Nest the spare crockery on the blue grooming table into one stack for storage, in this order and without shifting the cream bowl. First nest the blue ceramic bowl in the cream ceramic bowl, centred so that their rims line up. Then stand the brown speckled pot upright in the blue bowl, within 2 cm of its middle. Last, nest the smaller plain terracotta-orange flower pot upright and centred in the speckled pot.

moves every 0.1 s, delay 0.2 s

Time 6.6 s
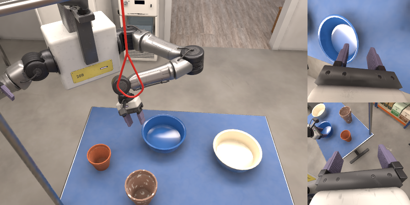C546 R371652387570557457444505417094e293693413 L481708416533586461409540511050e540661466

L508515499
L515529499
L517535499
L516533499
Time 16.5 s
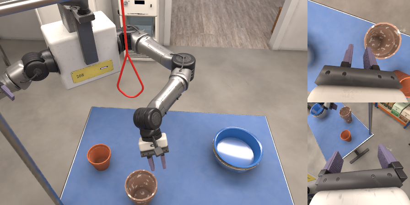C546 R371652387570557457444505417094e293693413 L498697355518583447402515490030e525664452

L454502478495505504500
L461501481495504503500
L477501489
L492500496498501501500
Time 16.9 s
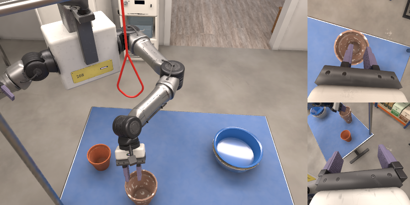C546 R371652387570557457444505417094e293693413 L478698346509579440400508496030e513667444

hold
hold
L500517500
L500532500501500500500
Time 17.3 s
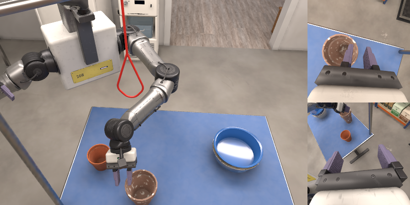C546 R371652387570557457444506417094e293693413 L474698344507578437400507497030e512667443

L501535501
L501524500
L501513500
L500505500
